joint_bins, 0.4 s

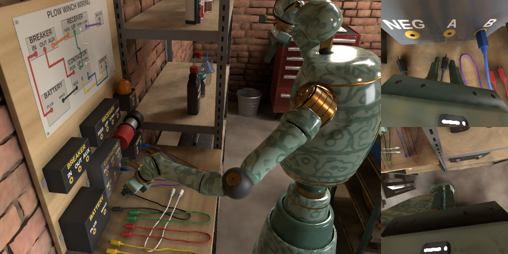R joints 131 36 -66 136 -98 118 -133, 264 -105 418, 32 12 -94, 35 -94 0, 6. L joints 42 43 -35 69 61 -54 22, 639 416 16, 65 -3 -76, -5 -100 -1, 24. Torso joints 355. Base. Camera 64 1118 794, 35 -79 -50, -92 -40 0

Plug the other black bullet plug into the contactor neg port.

128 128 128 128 128 128 128 19 130 127 128 126 131 126 127 0 128 128 128 128
